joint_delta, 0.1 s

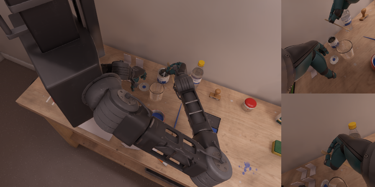R joints 48 57 -77 120 -137 22 -88, 452 -29 192, -14 83 -54, 99 10 -11, 2, tips 18 34 106, 19 56 108, 6 45 63, -10 43 56. L joints 0 9 -64 131 -37 -113 66, 285 9 136, 1 1 -100, -94 -34 -1, 78, tips 15 0 125, 21 -93 126, 4 -93 126, -12 -94 122. Torso joints 500. Base. Camera -51 -496 979, 31 44 -84, 82 -57 0

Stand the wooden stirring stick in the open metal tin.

R515425472437534416457498t501503498i500496498m500500501r500499501 L500500501500501500500499t500500500m500500500r500500500 B500500500
